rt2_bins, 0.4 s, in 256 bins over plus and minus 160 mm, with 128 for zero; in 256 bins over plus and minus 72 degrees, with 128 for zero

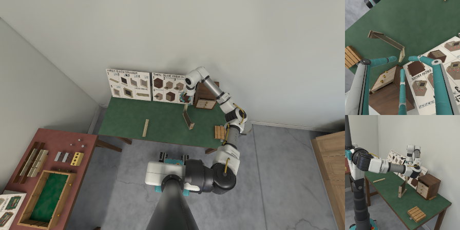R 565 -57 265, 0 0 -100, 89 46 0, 41, tips 0 -27 199, 23 14 199, -23 14 199. Base. Camera 37 1 1181, 39 5 -92, 12 -99 0

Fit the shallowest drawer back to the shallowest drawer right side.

0 128 129 120 128 128 128 208 128 131 127 125 126 128 130 126 128 128 128 128
